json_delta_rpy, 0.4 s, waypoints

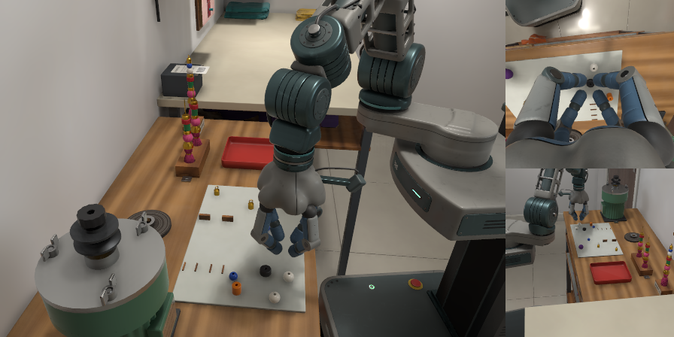R 462 216 90, 0 -1 -100, 87 49 0, 22, tips 0 -20 156, 21 0 155, 0 21 155, -21 0 155. Base. Camera 571 719 555, -8 -84 -53, -100 9 1

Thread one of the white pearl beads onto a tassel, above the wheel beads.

{"arm": {"position": {"x": -6.3, "y": 11.5, "z": -11.4}, "rotation": {"roll": 0.5, "pitch": 0.1, "yaw": 0.9}, "grip": 0.17, "thumb": {"thumb_x": 0.0, "thumb_y": -3.0, "thumb_z": 2.0}, "index": {"index_x": 2.8, "index_y": 0.0, "index_z": 2.0}, "middle": {"middle_x": 0.0, "middle_y": 2.8, "middle_z": 2.0}, "ring": {"ring_x": -2.3, "ring_y": 0.0, "ring_z": 1.0}}, "base": {"forward": 0.0, "left": 0.0, "turn_left": -0.1}}
